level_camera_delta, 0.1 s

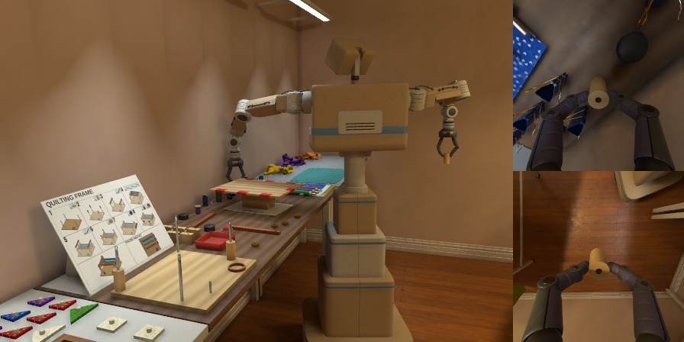R 1047 363 2310, 0 100 0, -90 0 43, 22, tips 0 -20 145, 0 19 147. L -130 494 2337, 0 100 0, -92 0 -39, 23, tips 0 20 145, 0 -20 146. Base. Camera 548, -1 18 98, 100 3 0

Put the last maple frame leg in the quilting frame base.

R500500500500500500486t500511496i500482492 L500500500500500500485t500489496i500518494 B500500500
